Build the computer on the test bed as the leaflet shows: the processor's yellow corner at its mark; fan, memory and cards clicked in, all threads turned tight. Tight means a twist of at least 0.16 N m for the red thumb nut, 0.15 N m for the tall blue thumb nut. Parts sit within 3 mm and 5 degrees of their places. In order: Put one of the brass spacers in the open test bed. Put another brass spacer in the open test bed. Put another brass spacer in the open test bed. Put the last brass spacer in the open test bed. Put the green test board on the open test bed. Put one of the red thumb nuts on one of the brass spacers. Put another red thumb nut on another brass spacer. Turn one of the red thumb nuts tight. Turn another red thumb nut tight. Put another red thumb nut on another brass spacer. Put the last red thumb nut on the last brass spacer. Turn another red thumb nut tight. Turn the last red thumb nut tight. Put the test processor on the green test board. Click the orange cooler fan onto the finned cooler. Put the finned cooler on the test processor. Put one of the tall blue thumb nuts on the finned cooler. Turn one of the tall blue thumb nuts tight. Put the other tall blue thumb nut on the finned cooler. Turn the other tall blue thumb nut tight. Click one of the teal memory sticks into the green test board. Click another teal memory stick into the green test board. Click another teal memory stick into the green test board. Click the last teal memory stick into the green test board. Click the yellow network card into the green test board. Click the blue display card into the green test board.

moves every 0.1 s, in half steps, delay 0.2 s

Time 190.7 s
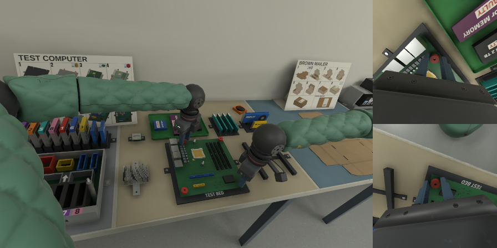C539 R569636340500600500437500422028e692569362 L516635383500600500555500584028e413555313

R499498497500386500500 L499498497500394500500
R499498497500388500500 L501496498500396500500e504504505
R499498497500388500500e501488503 L499498497500394500500
R501498498500384500500 L498496499500392500500
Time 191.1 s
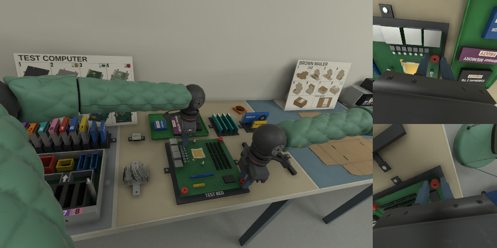C539 R569636340500600500514500401028e691566363 L516635383500600500483500599028e413555313

R500496500500384500500 L499496497500394500500
R498498499500384500500e496488503 L499500497500392500500e503510504
R498496499500386500500 L501498498500394500500
R499496497500386500500 L500496500500394500500
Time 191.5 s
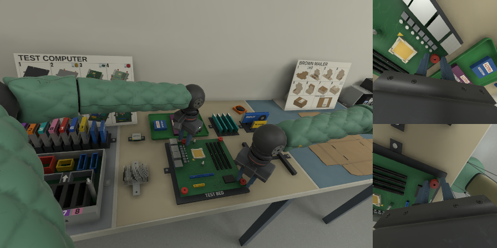C539 R569636340500600500582500442028e691563363 L516635383500600500420500560028e413555313

R498498492498384499500e495490504 L499496497500394500500e504508505
R497496496498384499500 L499496497502392501500
R498496499500386500500e496486503 L499496497502394501500
R499498497500386500500 L499498497500394500500
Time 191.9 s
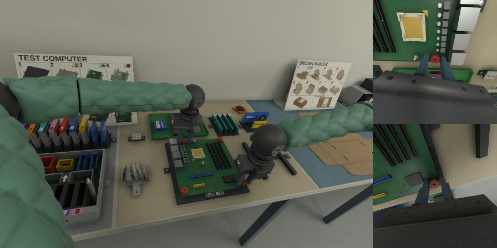C539 R569636340500600500598500520028e690560364 L516635383500600500401500488028e413556313

R501498498500386500500 L498496499500392500500e504508505
R499498497500384500500 L499498497500392500500
R499496497500384500500e496486503 L501496498500392500500e506506506
R499498497500398500488 L501496498500394500500
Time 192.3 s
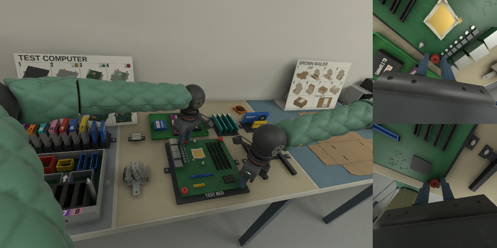C539 R569636340500600500552500585028e690557364 L515635383500600500437500422028e413556313

R499498497500434500500 L499498497500390500500e506506506
R498498499500486500500 L499498497502398501488
R499498497500546500500e497508501 L499498497502434501500
R499498497500590500500 L499496497500480500500
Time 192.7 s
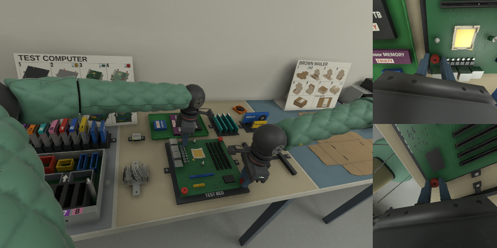C539 R569636340500600500496500600020e690555364 L516635383500600500509500400028e413556313

R499498497500610500496 L498498499500538500500
R500498500500614500500e500516500 L500498500500584500500e506502506
R500498500500616500500 L501498498500610500500
R500496500500614500500 L499496497500612500500
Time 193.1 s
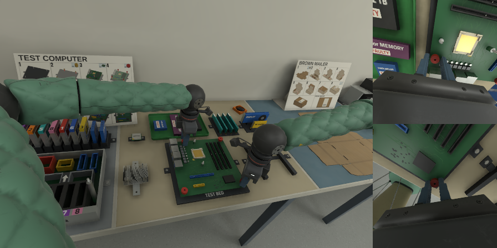C539 R569636340500600500555500583020e690557364 L516635383500600500509500400028e413557313

R500496500500614500500e502518501 L500496500501612498500e506506506
R500496500501614498500 L500496500500614500500
R502496501501616498500e500512500 L500496500500616500496e504500505
R502496501501616498500 L500496500500616500500
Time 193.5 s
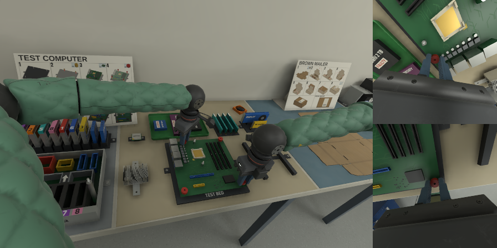C539 R569636340500600500599500517020e690560364 L516635383500600500435500424020e413556313

R502496501501616498500e504512500 L500496500500614500500e506500506
R504496502501614498500 L500496500500614500500
R504496500501616498500 L500496500500616500500
R504496500501614498500e503516499 L500496500500614500500e505504507
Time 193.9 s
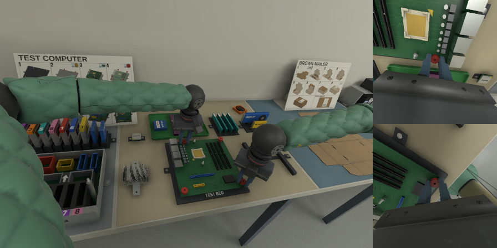C539 R569636340500600499579500439020e691563363 L515635383500600500400500496019e413556313

R504496500501616498500 L500496500500616500500
R504496500501616498500e503512499 L500496500501616498500e506502506
R505496498501614498500 L500496500501614498500
R505496498501614498500 L500496500500612500500e504502505
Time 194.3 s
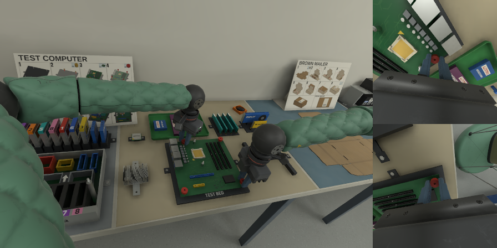C539 R569636340499600500510500400020e691566363 L515635383500600500429500571019e413555313

R505496498499614497500 L500496500502614501500
R504496497499614497500e500514500 L500496500502614501500e506504506
R505496496499614497500 L500496500500614500500
R505496496501612498500e501516498 L500496500500612500500e508502506
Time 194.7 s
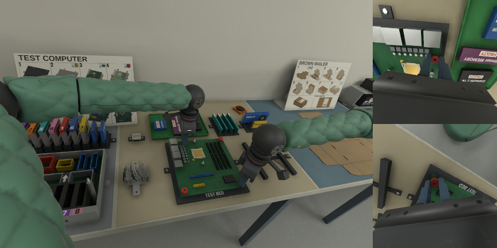C539 R569636341499600500434500425020e692569363 L515635383500600500503500600019e413555313

R505496496499614497500 L501496498501614498500
R503496495498616499500e498516499 L501496498501616498500e502504505
R503496495498614499500 L501496498501614498500
R502496496500616500500e496516498 L501496498502616501500e503504506
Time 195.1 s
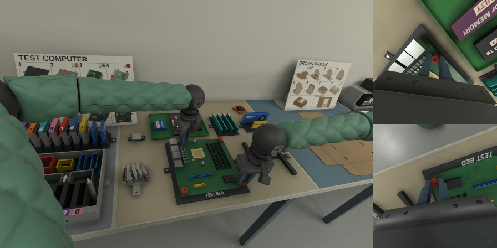C539 R569636341500600500400500496020e692572362 L515635383500600500575500567019e413555313

R502496496500614500500 L501496498502614501500
R502496496500614500500e499520497 L501496498500614500500e503504506
R500496496500590500500 L501496498498614499500
R500496496500546500500 L501496498500616500500e504500505
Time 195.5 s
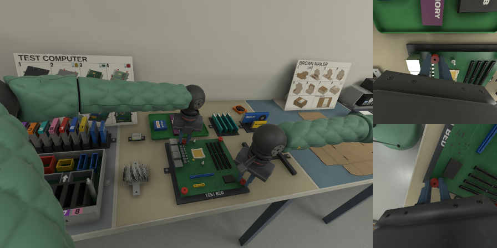C539 R569636341500600500429500570020e693575361 L515635383499600500600501491019e413555313

R499496497498514499500 L501494498501600498500
L501494498501554498500
L500494500500518500500
hold
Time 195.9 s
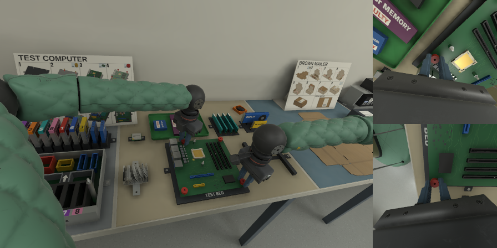C539 R569636340500600500454500589020e693577361 L516636383500600500568500427019e413554313

hold
L499498497
hold
L499498497500500500500
hold
R499496497500490500510 L499496497500490500510
R499496497500454500509 L501496498500452500509
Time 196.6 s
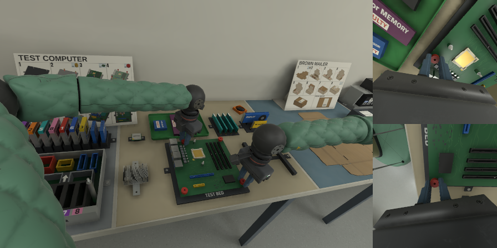C539 R569636340500600500454500589020e693577361 L516636383500600500565500424019e413554313

R499496497500418500500 L500496500500416500500e503506504
R499498497500394500500e498486504 L500496500500394500500
R499498497500390500500 L499496497500390500500
R499496497500388500500 L499496497500388500500
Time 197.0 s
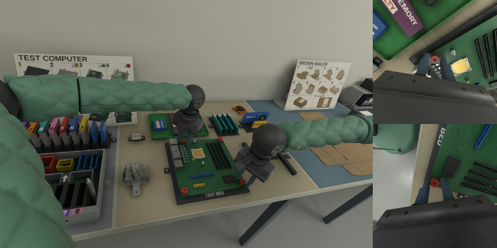C539 R569636340500600500423500564029e692576361 L516635383500600500590500456028e413555314

R498498495500386500500e496486503 L499498497502386501500e507508504
R499496497500386500500 L499496497502386501500
R499496497500386500500 L499496497500386500500e504504505
R499498497500384500500e498486504 L499498497500384500500
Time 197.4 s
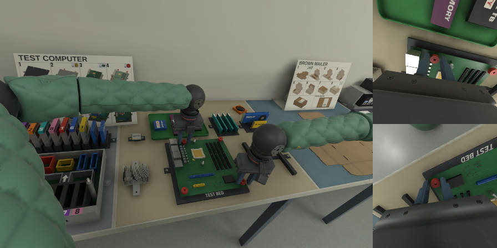C539 R569636340500600500401500489029e692573362 L516635383500600500594500534028e413555313

R498498499500384500500 L500496500500384500500
R498498499500386500500 L501498498500386500500
R499498497500386500500e499490502 L499498497500386500500e506508506
R501496498500388500500 L499496497502388501500
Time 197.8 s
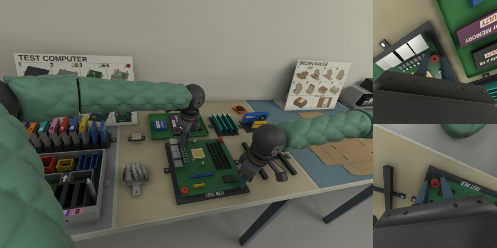C539 R569636340501600500441500419029e692569363 L516635383500600500538500592028e413555313

R501496498500388500500e499484502 L499494497502388501500e504504505
R499498497498384499500 L499500497500384500500
R499496497500386500500 L498496499500386500500e504506505
R499496497500384500500 L498498499500384500500
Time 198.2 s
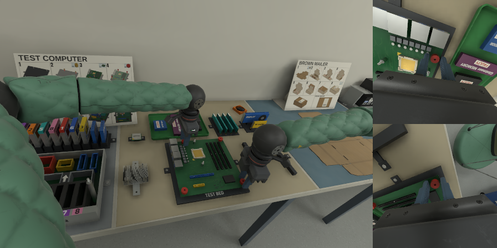C539 R569636340500600500517500402029e691566363 L516635383499600500460500592028e413555313

R499498497500386500500e496486503 L501496498500386500500e504506505
R499498497498386499500 L501498498500386500500
R498496499500384500500 L499496497500384500500e504506505
R499498497500384500500 L499498497500384500500
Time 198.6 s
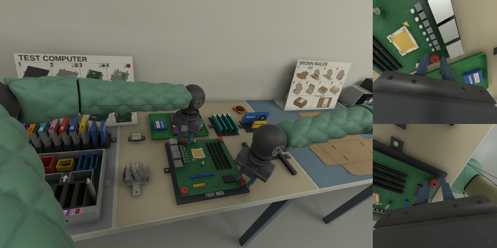C539 R569636340500600500584500445029e691564363 L516635383500600500406500533028e413556313

R499498497500386500500e496488503 L499496497502386501500e504506505
R499498497498386499500 L499498497502386501500
R498496499500386500500 L499496497500386500500e504508505
R499498497500386500500 L499498497501386498500
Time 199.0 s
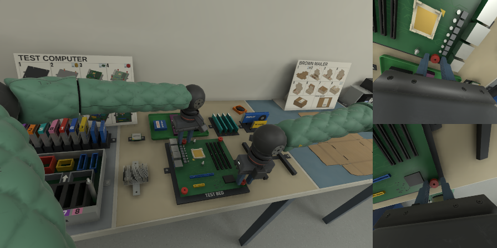C539 R569636340500600500597500524028e691561364 L516635383499600500411500454028e413556313

R499498497500384500500e496488503 L498496499500384500500e506506506
R499498497500384500500 L499498497500384500500
R499496497500386500500 L501496498502386501500e504506505
R499496497500402500488 L499498497502402501488
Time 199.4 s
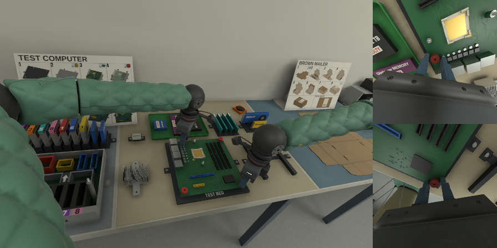C539 R569636340500600500549500587029e690558364 L515635383500600500473500404028e413557313

R499496497500444500500 L499496497500444500500
hold
hold
hold
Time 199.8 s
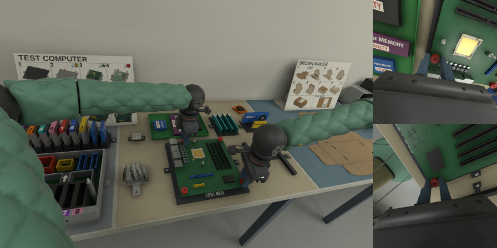C539 R569636340500600500495500600021e690556364 L516635383500600500528500404021e413557313

R499498497500500500494
R499498497500518500500e495500502 L500498500500518500494
R499498497500560500500 L500498500500560500500e504500505
R499498497500596500500e497508501 L498498499500596500500
R501498498500612500500 L498498499500612500500
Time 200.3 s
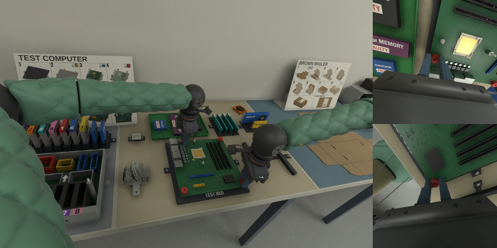C539 R569636340500600500505500600021e690556364 L516635383500600500519500402020e413557313

R500498500500614500500 L498498499500614500500
R500498500500614500500 L498498499501616498500e506508506
R500498500500614500500 L498498499501614498500
R500498500501614498500e501514503 L498498499502616501500
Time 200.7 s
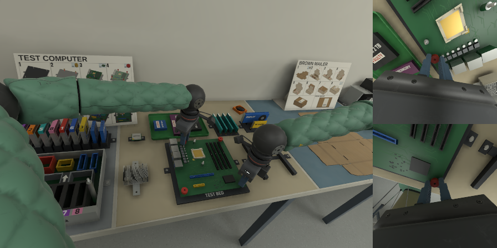C539 R569636340500600500574500567021e690558364 L516635383500600500444500417019e413556313

R500498500501616498500 L500498500502616501500e504502505
R502496501500616500500 L500498500500616500500
R502496501500616500500e504516497 L500498500500616500500
R502496501501614498500 L500498500500616500500
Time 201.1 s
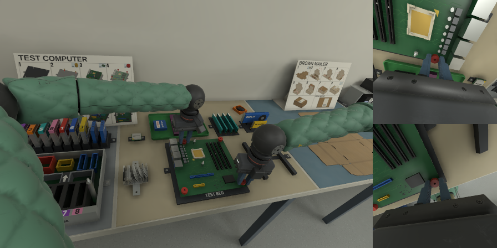C539 R569636340500600500600500492021e690561364 L516635383500600500401500484019e413556313

R502496501501612498500 L500498500501614498500e506502506
R503496499501614498500 L500496500501614498500
R503496499501614498500e503516499 L500496500502614501500
R503496499501616498500 L502496501502616501500
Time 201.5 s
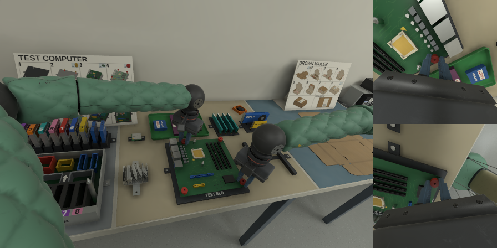C539 R569636340500600500563500422021e691564363 L515635383500600499421500561019e413556313

R501496498501616498500e500514500 L502496501501616498500e508504506
R501496498501614498500 L502496501501616498500
R501496498501614498500e500512500 L503496499501616498500e505504503
R501496498500614500500 L501496498500614500500
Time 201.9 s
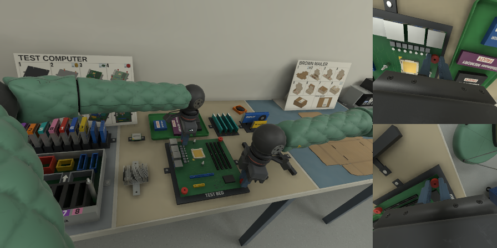C539 R569636340500600500485500401020e692567363 L515635383500600500491500600019e413555313

R501496498500616500500 L501496498500616500500e504502505
R503496499500616500500e502518496 L501496498501616498500
R503496499501614498500 L501496498501614498500
R501496498501614498500e500514500 L501496498500614500500
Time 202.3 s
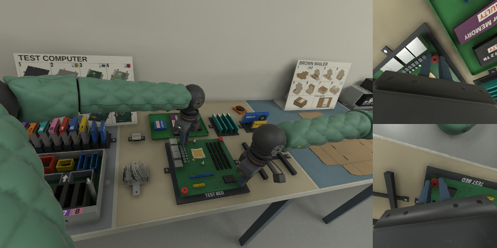C539 R569636340500600500418500443020e692570362 L515635383500600500567500575019e413555313

R501496498501616498500 L501496498500616500500e504504505
R503496499501612498500 L501496498500614500500
R503496499501612498500e501518498 L501496498500614500500e503506504
R503496499501614498500 L501496498500612500500
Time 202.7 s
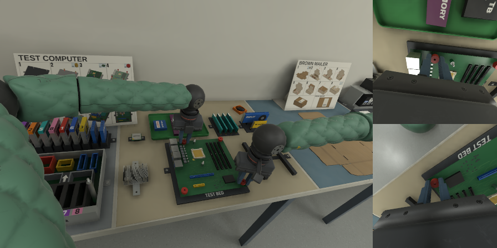C539 R569636340500600500402500522020e692573362 L515635383500600500600500502019e413555313

R501496498500614500500e499516497 L499496497500612500500e505504507
R501496498500582500500 L499496497500582500500
R503496499501536498500 L499496497500538500500
hold
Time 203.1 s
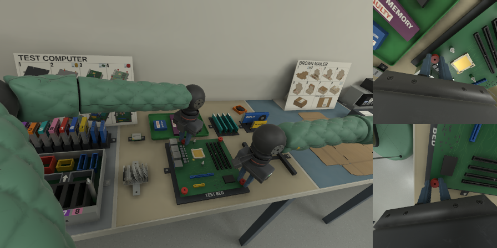C539 R569636340500600500447500585019e692577361 L516635383500600500572500430019e413555314

hold
R501498498500500500500
hold
hold
